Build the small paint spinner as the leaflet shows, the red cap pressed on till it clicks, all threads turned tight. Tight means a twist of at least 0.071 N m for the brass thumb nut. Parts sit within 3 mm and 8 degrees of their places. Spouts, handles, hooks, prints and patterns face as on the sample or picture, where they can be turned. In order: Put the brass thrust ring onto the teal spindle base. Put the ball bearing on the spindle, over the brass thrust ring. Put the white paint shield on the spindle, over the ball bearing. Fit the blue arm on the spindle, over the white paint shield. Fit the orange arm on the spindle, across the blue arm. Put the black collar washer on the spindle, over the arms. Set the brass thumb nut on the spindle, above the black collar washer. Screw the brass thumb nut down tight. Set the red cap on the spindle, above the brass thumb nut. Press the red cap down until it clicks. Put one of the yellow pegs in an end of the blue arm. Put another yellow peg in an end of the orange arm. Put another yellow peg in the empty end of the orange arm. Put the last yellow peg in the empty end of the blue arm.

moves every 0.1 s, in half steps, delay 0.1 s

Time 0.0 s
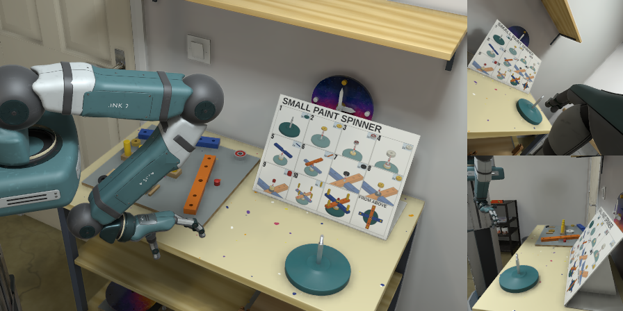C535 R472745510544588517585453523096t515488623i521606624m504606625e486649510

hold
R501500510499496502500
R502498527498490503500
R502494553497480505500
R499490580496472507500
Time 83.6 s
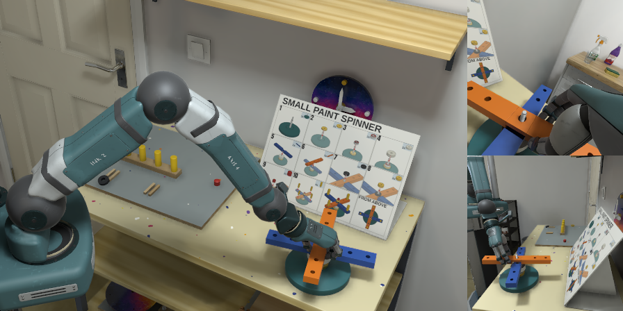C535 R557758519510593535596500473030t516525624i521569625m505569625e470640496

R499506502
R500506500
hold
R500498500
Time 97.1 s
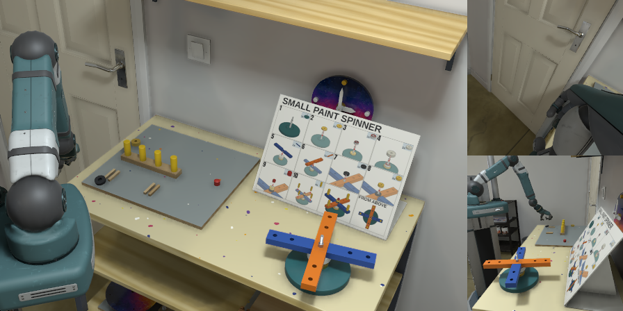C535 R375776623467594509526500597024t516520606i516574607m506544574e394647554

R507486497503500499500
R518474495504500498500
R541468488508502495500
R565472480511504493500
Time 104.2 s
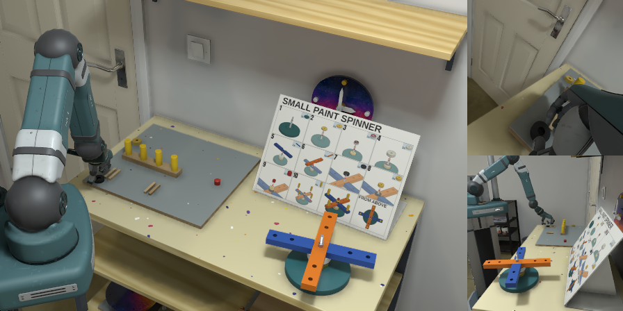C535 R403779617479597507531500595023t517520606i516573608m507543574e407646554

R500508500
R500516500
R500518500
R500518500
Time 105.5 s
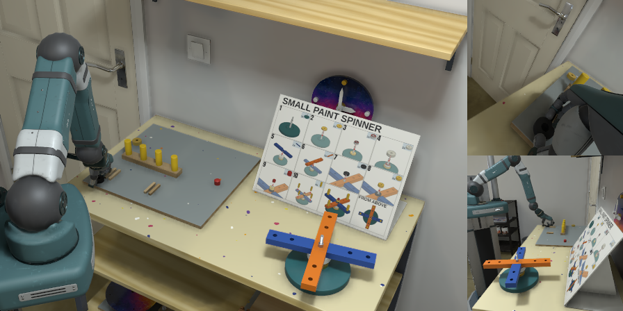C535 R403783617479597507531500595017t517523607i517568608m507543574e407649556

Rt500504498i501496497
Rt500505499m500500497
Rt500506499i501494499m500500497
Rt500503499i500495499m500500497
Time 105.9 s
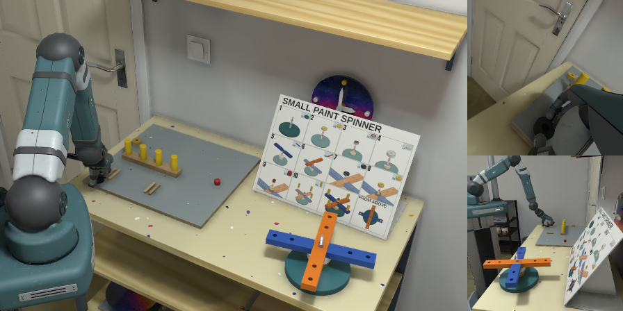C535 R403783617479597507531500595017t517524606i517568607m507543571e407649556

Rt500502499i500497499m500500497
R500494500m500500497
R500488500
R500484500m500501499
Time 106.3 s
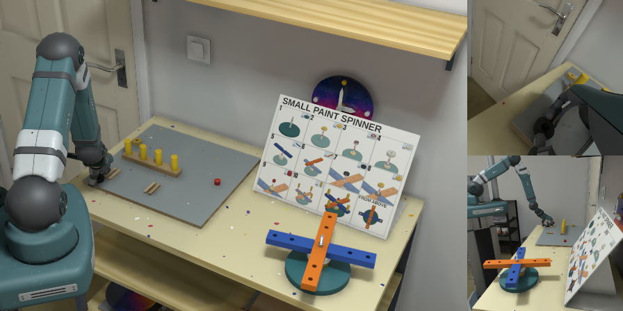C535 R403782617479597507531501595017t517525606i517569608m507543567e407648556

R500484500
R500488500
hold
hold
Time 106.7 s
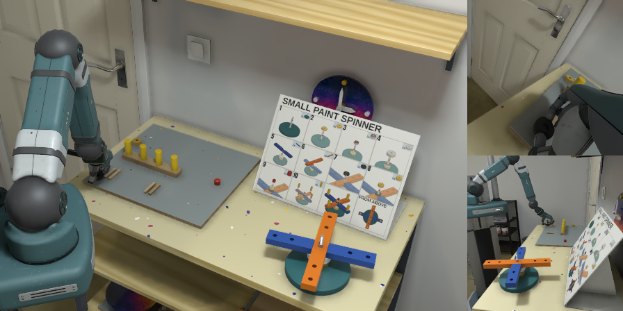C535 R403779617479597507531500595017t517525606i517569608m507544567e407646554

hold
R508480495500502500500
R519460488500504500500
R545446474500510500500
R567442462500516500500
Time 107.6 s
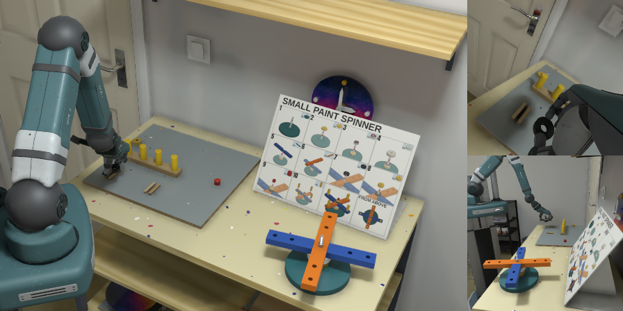C535 R422764606480597510547501588017t517525606i517569608m507544567e417631539

R600474443498526499500t500504499i501494498m500500497
R600476443497528501500
R602478444497528501500t500505498i501493497
R603482442498528499500m500501499
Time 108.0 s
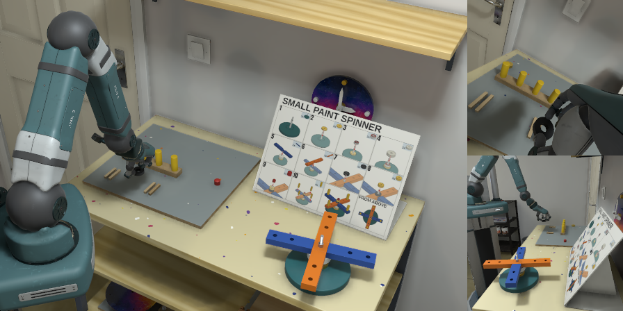C535 R442758595481597513563502578017t518524607i517568608m507544564e425625530

R604484440498528499500
R603484442498528499500
R604484440498528499500
R604486440498528499500
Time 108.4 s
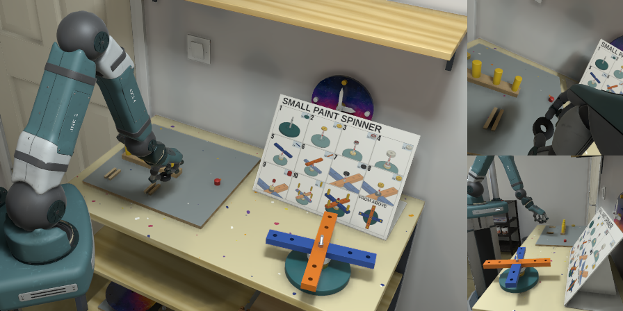C535 R462755583484597516577502564017t518524607i517568608m507545563e432623522

R604488440500528500500
R604490440500528500500
R605490439498528499500
R605490439497526501500
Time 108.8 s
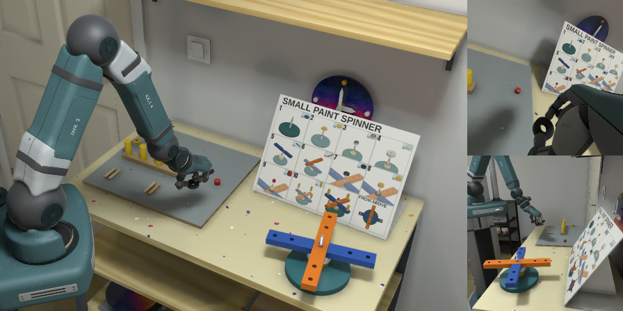C535 R483752572487597519588502547017t518524607i517568608m507545563e438622516

R605490439498526499500
R605492439500526500500
R602494439500524500500
R602494439498522499500
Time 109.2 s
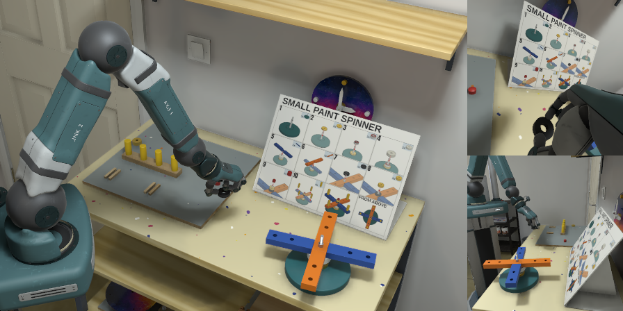C535 R504750560490597520595503529017t518524607i517568608m507545563e445624511

R603496438498522499500
R603496438500522500500
R602496439500520500500
R601498438500520500500
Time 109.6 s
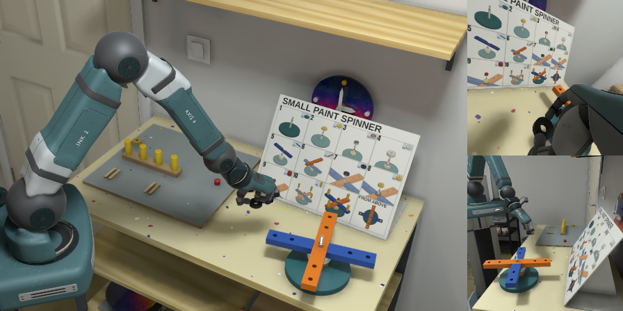C535 R524749548493597521599504514017t518524607i517568608m507545563e453627506

R601502438500518500500
R601502438500516500500
R600504440500516500500
R593508443500514500500
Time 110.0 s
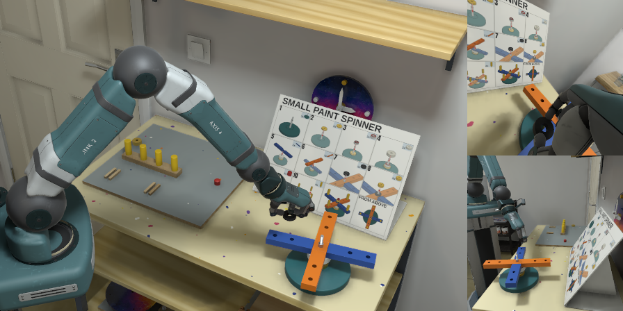C535 R545749537495597522600505501017t518524607i517568608m507545563e463634502

R574514454500512500500
R552516467
R526510481499504497500
R508504491t499503498i501495498
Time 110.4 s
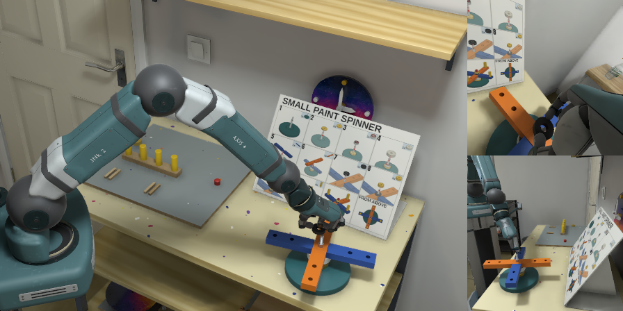C535 R559752528496598522600505494017t518524607i517568608m507545563e469640500

Rt499501499i500497499m500499501
R500500500m500499502
Rm500499503
R500504500
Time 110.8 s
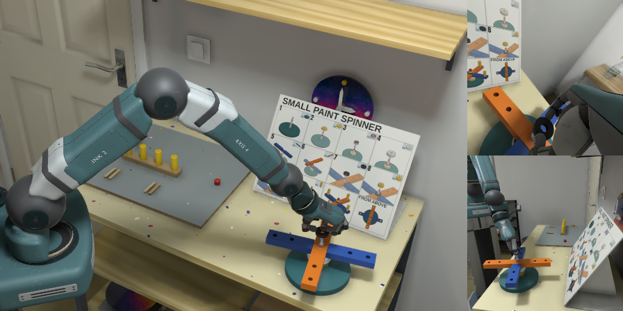C535 R560752528497598522600504494017t517525606i517568608m507544564e469640500

R500508500
R500518500
R500528500
R500534500
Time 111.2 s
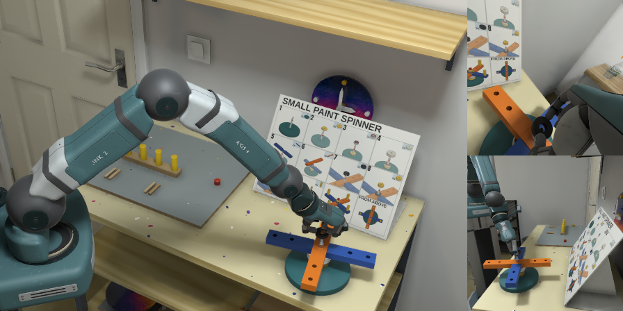C535 R560755528497598522600504494016t517525606i517568608m507544566e471642500

R500534500
R500530500500500500500
R500524500
R500516500t500502499m500500501
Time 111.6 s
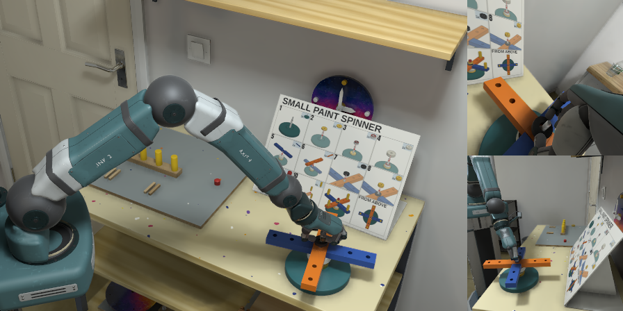C535 R560762528497598522600505494017t517525606i517568608m507544566e473646501

R500508500i501496499
Ri501497499m500500499
Rm500500499
Ri500497499
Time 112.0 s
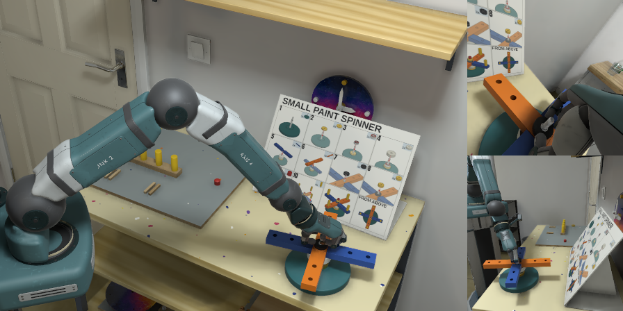C535 R560763528497598522600505494016t517525606i517568608m507544566e474646501

Rt500501500i500499500m500500501
Rt500499500i500501500
Rt500496501i500503500
Rt500496500i500504500
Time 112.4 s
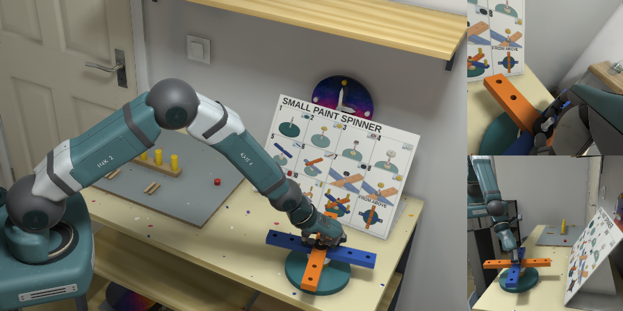C535 R560763528497598522600505494017t517524606i517569608m507544567e474646501

hold
Rm500499503
Rm500499505
R500496500m500500506
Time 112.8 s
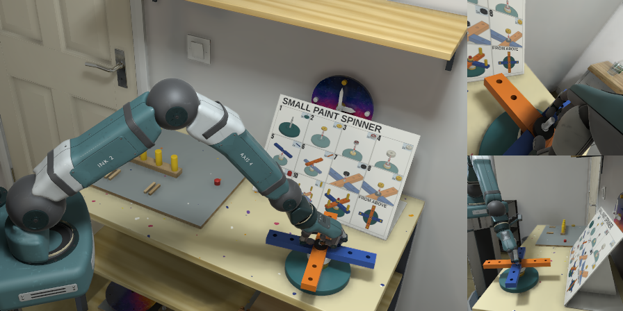C535 R560763528497598522600505494022t517521606i517573608m507543568e474646501

R500478500i499500499
R498458503
R487444520500494500500m500500501
R475444543497488501500
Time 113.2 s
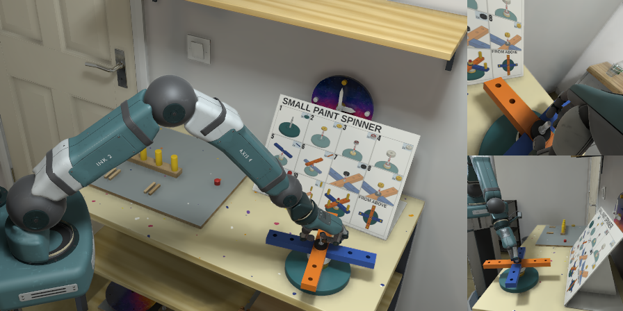C535 R559758529497597522600505494022t517521606i517573607m506544573e470642501

R461460570497482501500m500500501
R449480588497478501500
R442492596497476498500
R438496598497474498500
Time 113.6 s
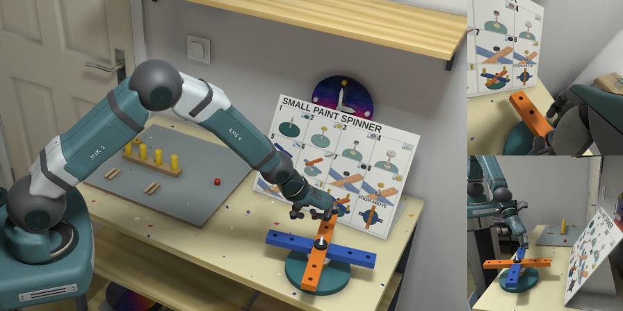C535 R550750543494598519600504508022t517521606i517573607m506544574e464637507

R437496600497474498500
R435500599498474499500
R434502598498474499500
R430502596498474499500
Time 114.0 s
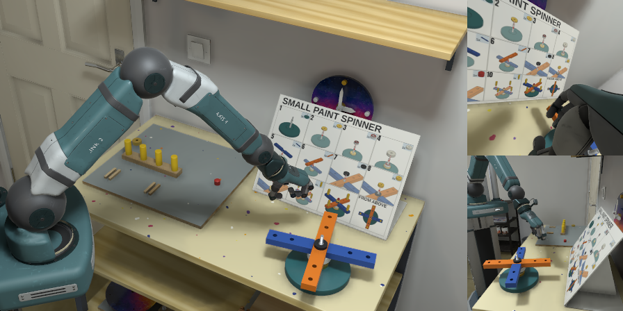C535 R538750563493598516597503526022t517521606i517573607m506544574e459636515

R430500596497474498500
R430500593497474498500
R428502592497474498500
R425504592498474499500
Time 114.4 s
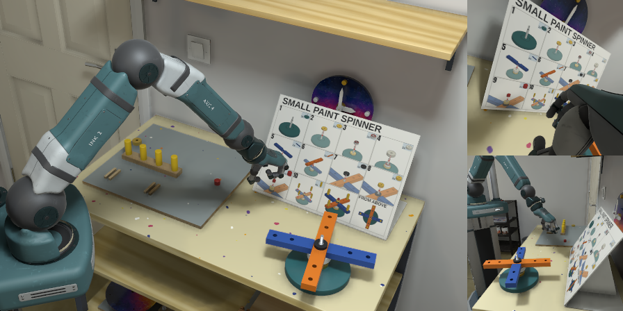C535 R523750582491599512590502544022t517521606i517573607m506544574e453635523

R423506591499474497500
R422506590498474496500
R421508587497474498500
R419508586497474498500
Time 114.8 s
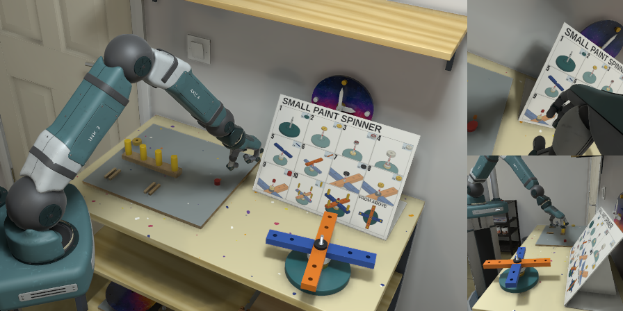C535 R508752600491599508580502560022t517521606i517573607m506544574e448637531

R419508584499474497500
R415508581499474497500
R414510580499474497500
R414510580499474497500
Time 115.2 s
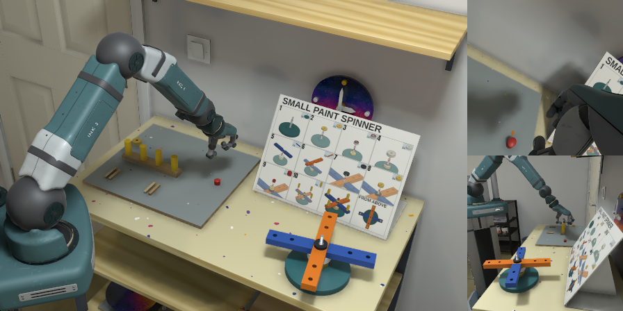C535 R492753617492600505567501574022t517521606i517573607m506544574e442640539

R415510579499476497500
R413512575499476497500
R411514574499476497500
R409514573499476497500
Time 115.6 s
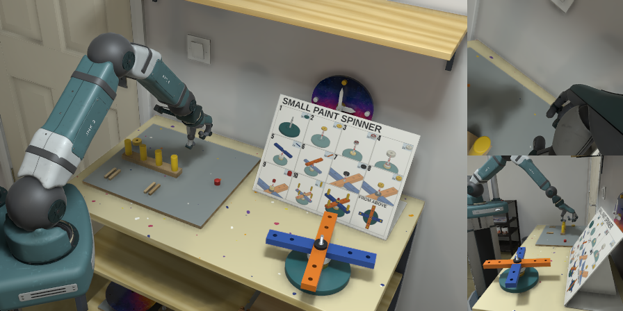C535 R474756632494600503552501585022t517521606i517573607m506544574e435645547

R409516573499476497500
R409518570499476497500
R408520567499478497500
R406522566500478496500
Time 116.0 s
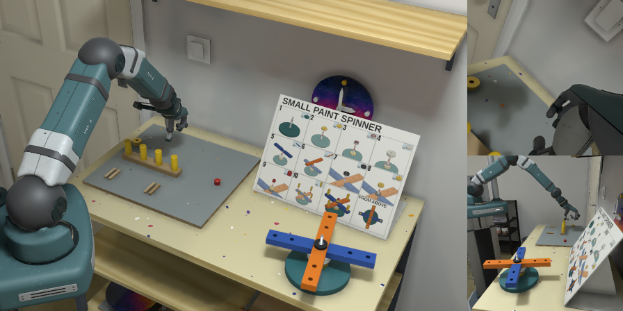C535 R456760647496600500537501593022t517521606i517573607m506544574e428652555

R406526563500478496500
R407530562500478496500
R410536559502480497500
R416544554501482498500
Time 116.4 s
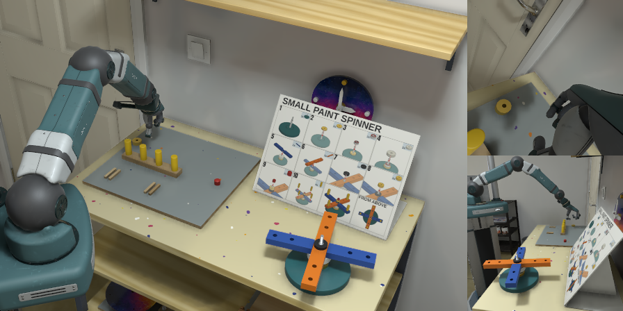C535 R437765660499600500521501598022t517521606i517573607m506544574e420662562

R439546537501488498500
R461542520501492498500
R483526508
hold
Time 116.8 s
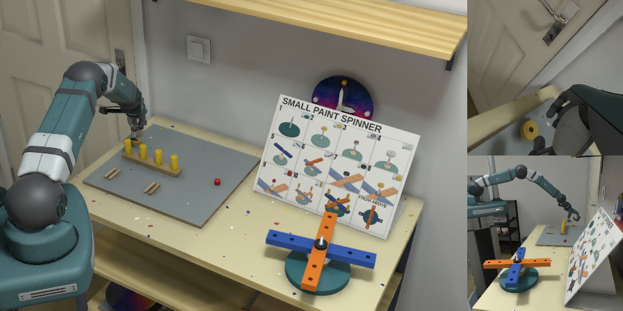C535 R426774667500600500513500599022t517521606i517573607m506544574e416672566

hold
hold
R500512500
R500528500
